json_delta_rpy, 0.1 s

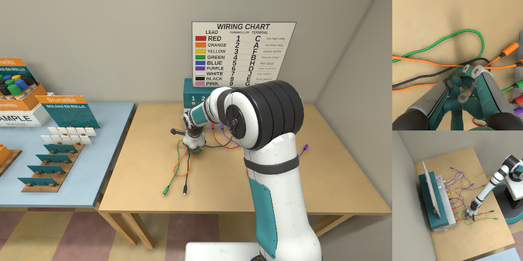R 599 198 853, 21 2 -98, 36 -93 6, 20, tips 0 25 107, 17 -6 147, 11 15 147, 5 -10 125, 23 9 79. Base. Head 0 45. Camera 24 188 1557, 71 0 -71, 0 -100 0

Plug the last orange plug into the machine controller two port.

{"arm": {"grip": 0.15, "index": {"index_x": -2.1, "index_y": 0.7, "index_z": 0.1}, "middle": {"middle_x": -0.8, "middle_y": -2.2, "middle_z": 0.1}}}
